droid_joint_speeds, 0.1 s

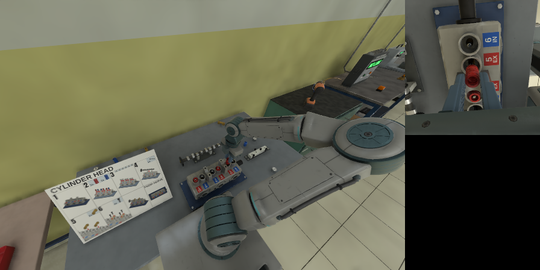R joints -68 -49 -91 137 -60 60 -73, 298 -219 185, 0 1 -100, -100 0 0, 20. Torso joints 605. Base. Head -29 45. Camera -6 110 779, 62 -35 -70, -49 -87 0

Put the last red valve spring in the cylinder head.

[-0.08, -0.03, -0.13, 0.02, -0.10, -0.07, 0.06, 0.99, -0.001, 0.000, 0.000, 0.00, 0.00, 0.00]
